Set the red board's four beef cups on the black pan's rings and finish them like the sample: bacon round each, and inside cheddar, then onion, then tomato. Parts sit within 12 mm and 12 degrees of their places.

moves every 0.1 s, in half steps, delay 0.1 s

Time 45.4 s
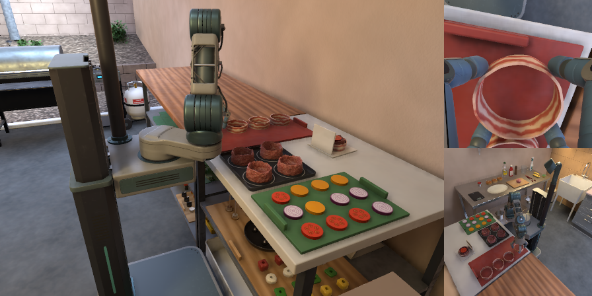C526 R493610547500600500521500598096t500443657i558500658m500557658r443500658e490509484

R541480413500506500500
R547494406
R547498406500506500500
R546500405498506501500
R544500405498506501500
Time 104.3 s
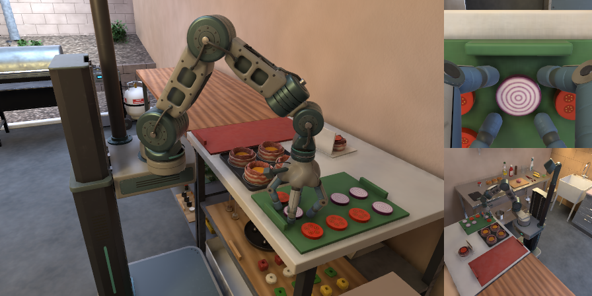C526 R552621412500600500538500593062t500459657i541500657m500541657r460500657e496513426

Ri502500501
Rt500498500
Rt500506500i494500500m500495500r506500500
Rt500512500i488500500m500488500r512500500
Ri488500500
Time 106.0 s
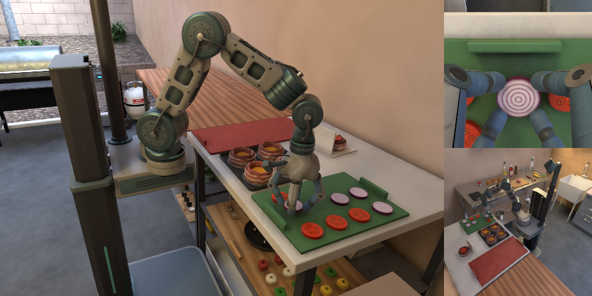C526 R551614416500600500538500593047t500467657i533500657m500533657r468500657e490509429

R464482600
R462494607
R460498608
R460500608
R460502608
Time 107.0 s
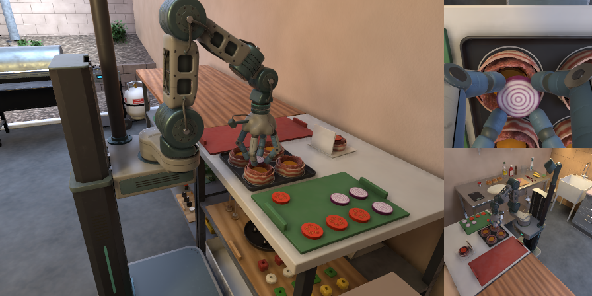C526 R530610471500600499538501593047t500467656i533500657m500533657r468500657e479504442

R465504598
R472508576
R480510552
R492508524
R498502507
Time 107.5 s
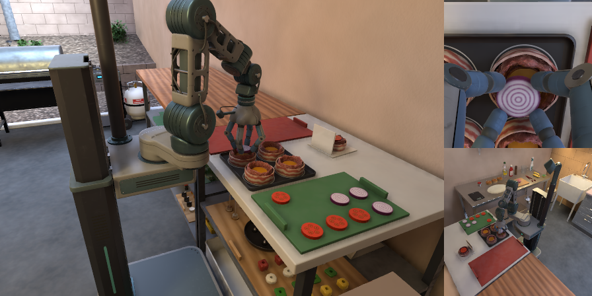C526 R523612491500600499538501593047t500467656i533500657m500533657r468500657e484504448

R500500500
hold
Rt500503500i494500498m500493498r506500498
Rt500501500i498500499m500498499r502500499
R500502500t500499500i501500500m500501500r499500500
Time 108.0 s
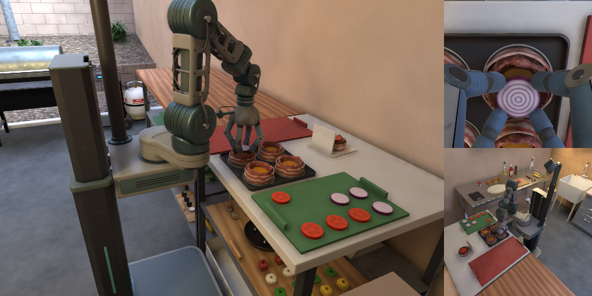C526 R523612491500600500538500593047t500467657i534500657m500533657r468500657e484504448

Rt500497499i503500500m500503500r497500500
Rt500495500i505500500m500505500r495500500
R499494498t500489500i511500500m500511500r488500500
R502486495t500491501i509500500
R520486480r493500500
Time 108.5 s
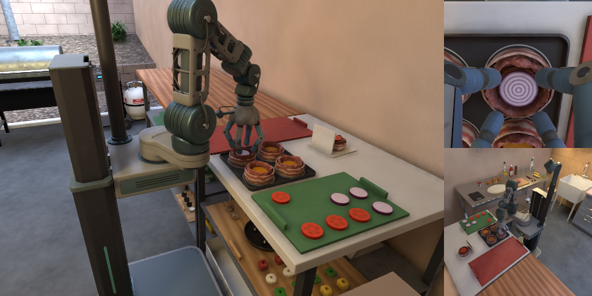C526 R523611491500600500538500593067t500457657i543500657m500543657r457500657e483504447

R541490462
R562496441t500499500
R576498428
R582500421e528510494
R584500421e535514490
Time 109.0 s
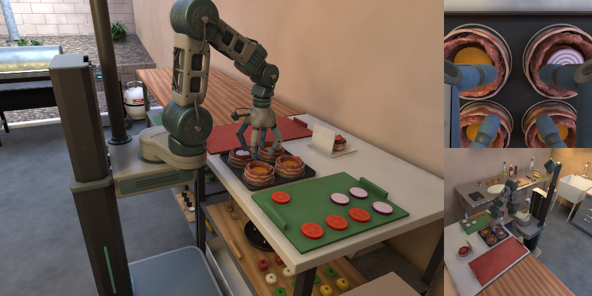C526 R540609476499600500538500593072t500455657i545500657m500546657r455500657e487505446

R580500420
R583500423
R583502423
R582500421
R582500421
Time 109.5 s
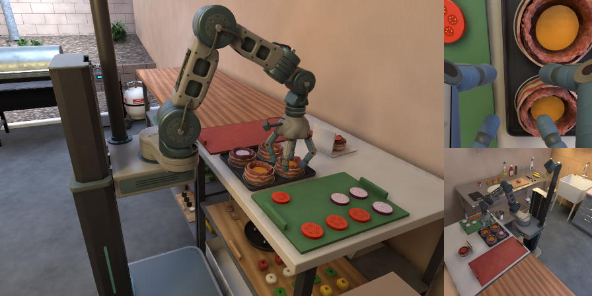C526 R561609455499600500538500593072t500455657i545500657m500546657r455500657e500509443

R583500423
R583500423
R582500421
R580510426
R572522434
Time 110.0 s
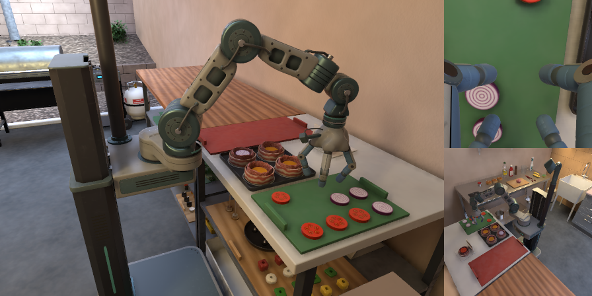C526 R583610434499600500538500593072t500455657i545500657m500546657r455500657e517518438

R549532454
R526536478
R511524494
hold
hold
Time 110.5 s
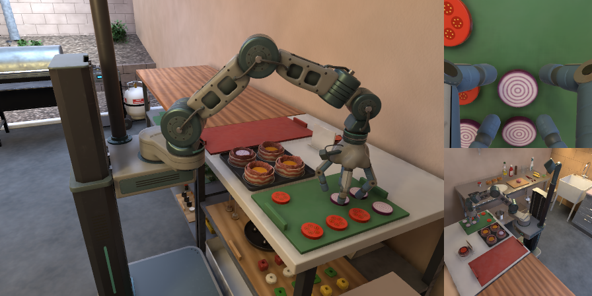C526 R591617428500600500538500593072t500455657i545500657m500546657r455500657e525524436

hold
R498500501
hold
R500508500t500502500i498500500m500497500r503500500
R500522500t500505499i493500499m500492499r508500499
R500528500t500501500i498500500m500498500r502500500
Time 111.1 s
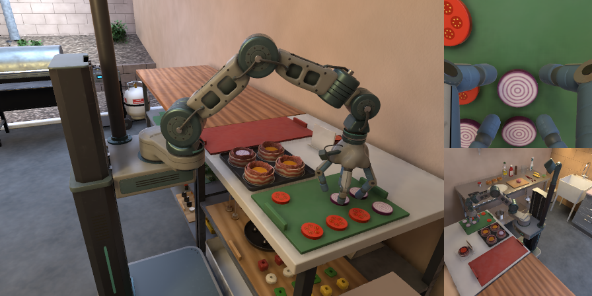C526 R591618428500600500538500593070t500456657i544500657m500544657r456500657e525524436

R498522501t500504499i493500499m500494499r506500499
R498512501t500500501i501500501m500502501r498500501e499510496
hold
R499502498m500503501
Rt500498500r497500500
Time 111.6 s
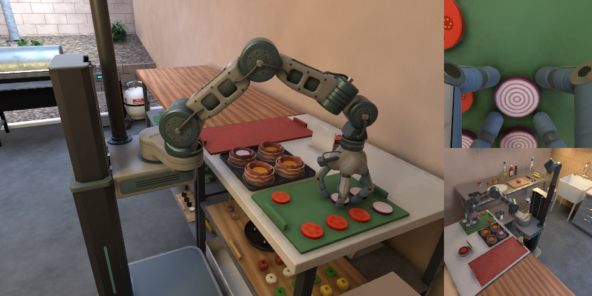C526 R590621428500600500538500593063t500459657i541500657m500541657r459500657e525526435

Ri502500500m500503500r497500500
Rt500512500i488500500m500489500r511500500
Rt500504499i496500499m500496499r505500499
Rt500505499i492500498m500492498r508500498
Rt500504499i493500498m500492498r508500498
hold
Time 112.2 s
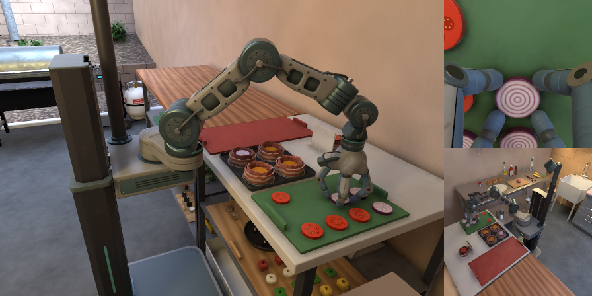C526 R590622427500600500538500593050t500464657i534500656m500534656r466500656e525526435

hold
Ri495500499
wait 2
R501486502t500505499i493500498m500493498r508500498
R497470503i492500498m500492498
R481450513t500505498
R461444527r508500497
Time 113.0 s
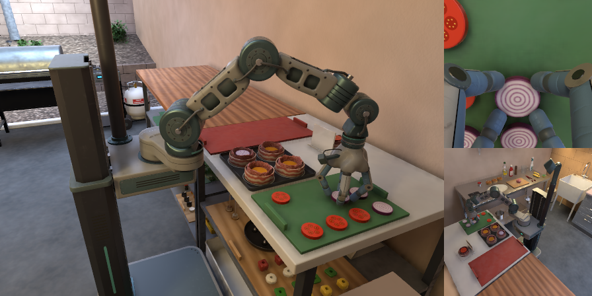C526 R590617428500600500538500593047t500466657i533500657m500533657r467500657e522523436

R437456542
R419478553m500492497
R410492558
R410498558
R411500560
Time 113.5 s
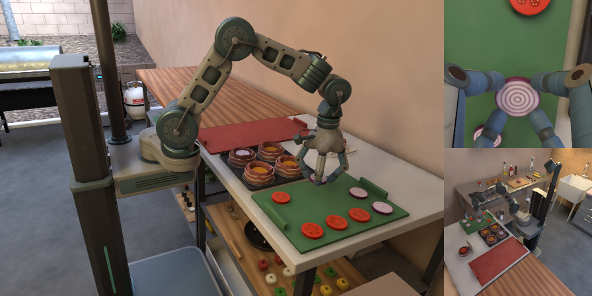C526 R571610440501600499538500593047t500466657i533500657m500532657r467500657e504511440

R409500561
R409500561
R410500558
R416502556
R421504552
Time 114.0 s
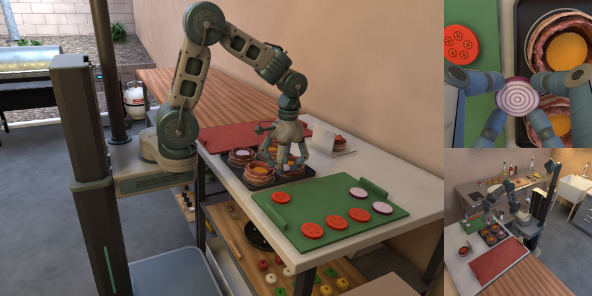C526 R547610455501600499538500593047t500466657i533500657m500532657r467500657e486505442

R440508541
R459510528
R482506515
R494502506
hold
